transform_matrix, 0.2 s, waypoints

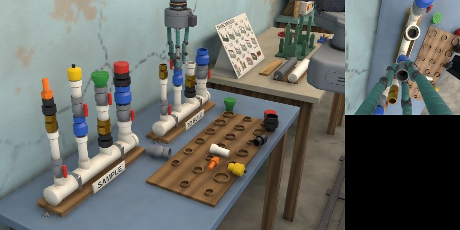R 676 -19 1038, 0 0 -100, -50 -86 0, 35. Base. Camera -55 1245 1504, 46 -78 -43, -86 -51 0
matrix: 0.863 -0.504 0.002 0.676 -0.504 -0.863 -0.002 -0.019 0.003 0.000 -1.000 1.038; gripper: 0.035
base: 0.000 0.000 0.000

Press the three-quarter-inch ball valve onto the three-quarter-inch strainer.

matrix: 0.864 -0.504 0.004 0.676 -0.504 -0.864 -0.001 -0.019 0.004 -0.001 -1.000 1.049; gripper: 0.000
